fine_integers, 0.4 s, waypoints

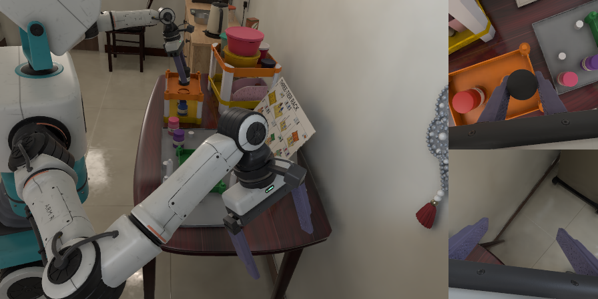R 427 -546 1110, 33 -26 -91, -94 -22 -27, 128. L 601 441 988, 29 -18 -94, -50 -87 1, 45. Base. Camera 94 -864 1626, 41 71 -58, 90 -42 12
42687,-54553,110989,-23564,19546,-6768,12800,60095,44082,98806,28999,-7652,5037,4452,0,0,0

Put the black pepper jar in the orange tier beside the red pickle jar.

42688,-54582,110938,-23564,19548,-6761,12800,61403,47507,97529,29109,-7677,5102,3453,18,1,2
